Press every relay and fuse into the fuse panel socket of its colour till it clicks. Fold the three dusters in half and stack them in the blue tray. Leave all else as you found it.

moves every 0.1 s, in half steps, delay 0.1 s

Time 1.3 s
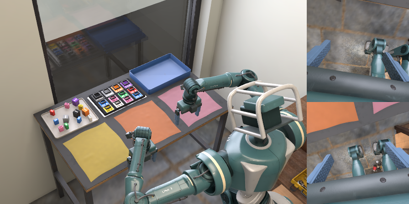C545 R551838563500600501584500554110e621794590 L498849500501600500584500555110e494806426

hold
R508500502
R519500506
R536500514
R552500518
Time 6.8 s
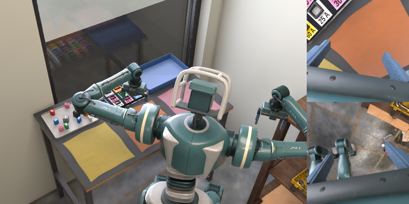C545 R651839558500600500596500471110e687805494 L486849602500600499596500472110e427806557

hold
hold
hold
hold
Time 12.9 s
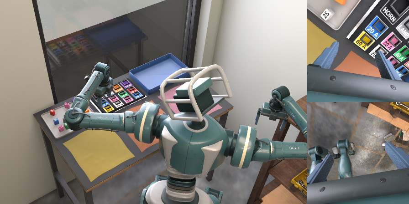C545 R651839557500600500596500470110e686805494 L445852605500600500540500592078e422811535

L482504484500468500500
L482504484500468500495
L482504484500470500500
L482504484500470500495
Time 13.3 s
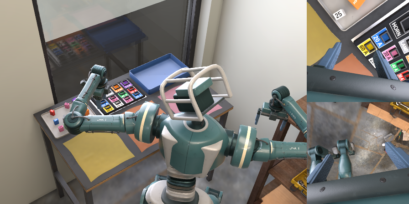C545 R651839557500600500596500470110e686805493 L441853601500600500518500598068e422813531

L480504483500468500500
L480504483500468500494
L482504484500468500500
L482504484500468500495
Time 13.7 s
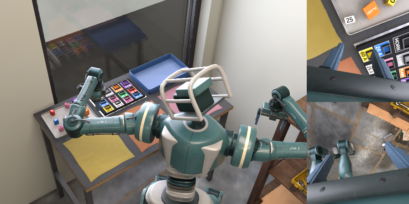C545 R651839557500600500596500470110e686805493 L437853598500600501495499600057e422813526

L482504484500468500500
L482504484500468500495
L482504484500468500500
L482504484500470500496
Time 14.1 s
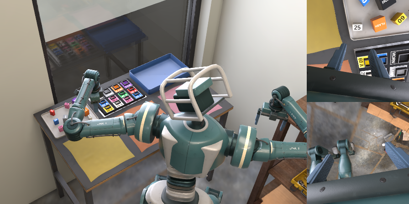C545 R651839557500600500596500470110e686805493 L434854594500600501472499596047e423813522

L483502486500472500500e502490479
L486502488500476500500e502480487
L490502490499480501500
L493502493500486500500
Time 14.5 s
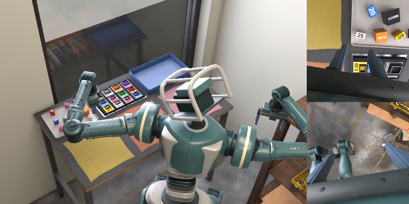C545 R651839557500600500596500470110e686805493 L430855592500600500454499589043e423812518

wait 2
L500500500
hold
L500500500500500500497
L497504500
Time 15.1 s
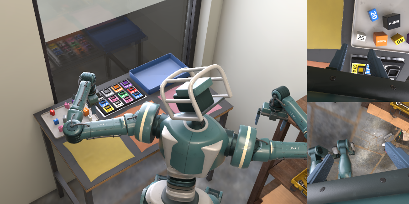C545 R651839557500600500596500470110e686805493 L430855591500600501450499587043e423811516

L493510498500502500497
L489518497
L486524497500502500497
L484530498499502499500
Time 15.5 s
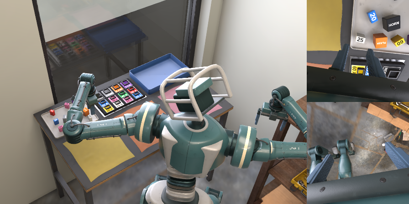C545 R651839557500600500596500470110e686805493 L428857591500600500451499587037e423811516

L484534498497504500500
L489536500
L494536500
L497534500
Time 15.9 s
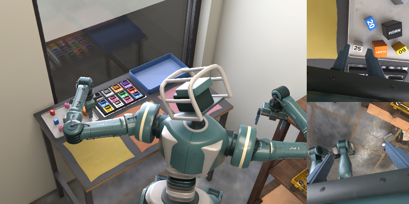C545 R651839557500600500596500470110e686805493 L425864590500600499452501588034e423811515

L500530500
L501522501
L500516500
L500508500
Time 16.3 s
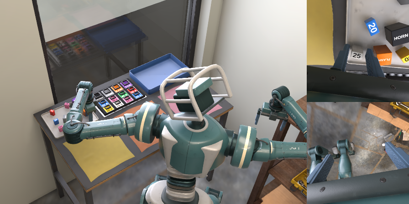C545 R651839557500600500596500470110e686805493 L425870590500600499452501588034e423811516

hold
hold
L500500500500500500466
hold
hold
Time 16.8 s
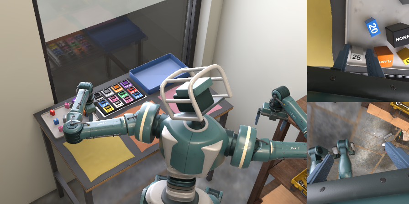C545 R651839557500600500596500470110e686805493 L425871590500600499452500588034e423811516

hold
hold
hold
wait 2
L500488500e500506497
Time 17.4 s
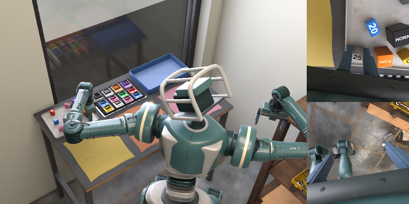C545 R651839557500600500596500470110e686805493 L425871590500600499452500588022e423811516

L500476500e500506497
L500460497e501506496
L501448499500502500500
L506446506500508500500
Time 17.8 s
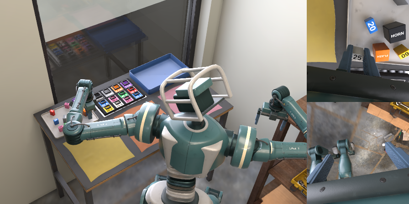C545 R651838557500600500596500470110e686805494 L425865590500600499453500588022e423812515

L513454510500514500500
L518470516500520500500
L521488519500526500500
L524498522500528500500
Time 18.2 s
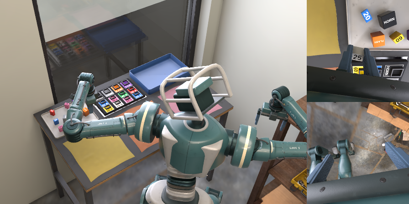C545 R651839557500600500596500470110e686804493 L428857592500600500463500593022e423810517

L524500522500526500500
L525500520500526500500
L525500520500528500500
L525498520500528500500e497502523
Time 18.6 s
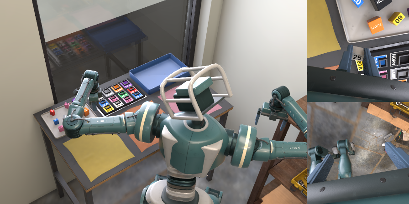C545 R651839557500600500596500470110e686804493 L433857597500600500482500598022e422810522

L522498520500526500500e498504524
L522498520500526500500e498504521
L522498520501528499500
L525500520501528499500
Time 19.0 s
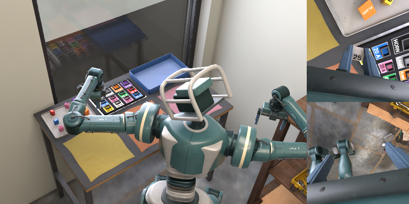C545 R651839557500600500596500470110e686805494 L438856601500600500502500600022e422810528

L525500520500526500500
L524498522500526500500
L522498520500526500500
L522500520500526500500
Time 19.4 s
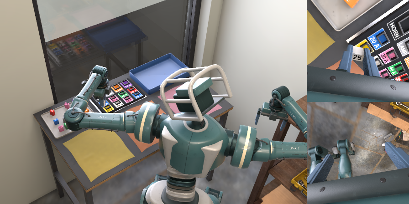C545 R651839557500600500596500470110e686805493 L443856606500600500521500598022e422809533

L524500519500528500500
L524498519500528500500
L522498520500526500500
L524498522500526500500
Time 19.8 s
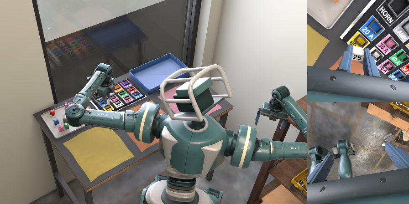C545 R651839557500600500596500470110e686805493 L448856610500600500540500591022e422808539

L524498522500526500500
L525498520500528500500
L524500519501528499500
L524500519503528500500
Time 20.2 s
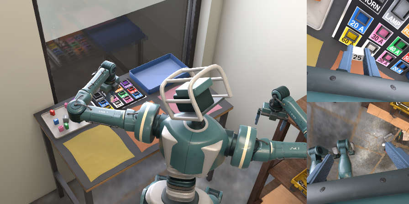C545 R651839557500600500596500470110e686805493 L453856614500600500558500582022e423808545

L522498520501526501500
L524498522500526500500
L524500522500526500500
L520510517500524500500
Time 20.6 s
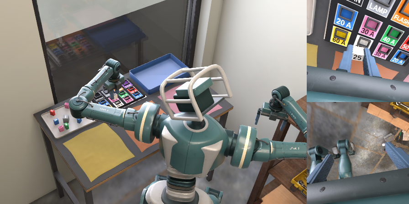C545 R651839557500600500596500470110e686805493 L458856618500600500572500569022e424807550

L517522514500518500500
L510528507500510500500
L506526503
L500516500
